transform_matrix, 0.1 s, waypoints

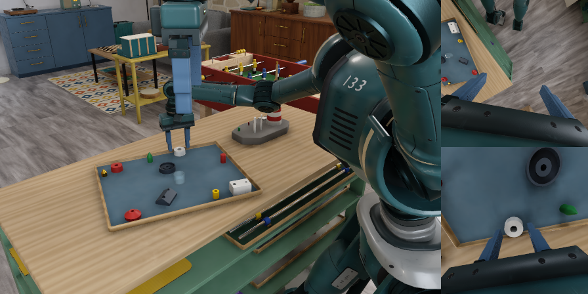R 525 -480 38, -1 -1 -100, 90 43 -1, 52. L 383 163 452, 0 0 -100, 0 100 0, 110. Base. Camera 308 679 622, 6 -89 -45, -100 -6 -1
right matrix: -0.435 0.900 -0.008 0.525 0.901 0.435 -0.008 -0.480 -0.004 -0.011 -1.000 0.038; gripper: 0.052
left matrix: -1.000 0.000 0.001 0.383 0.000 1.000 0.000 0.163 -0.001 0.000 -1.000 0.452; gripper: 0.110
base: 0.000 0.000 0.000

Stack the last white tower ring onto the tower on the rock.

right matrix: -0.435 0.901 -0.008 0.525 0.901 0.435 -0.007 -0.479 -0.003 -0.010 -1.000 0.022
left matrix: -1.000 0.000 0.001 0.383 0.000 1.000 0.000 0.163 -0.001 0.000 -1.000 0.453
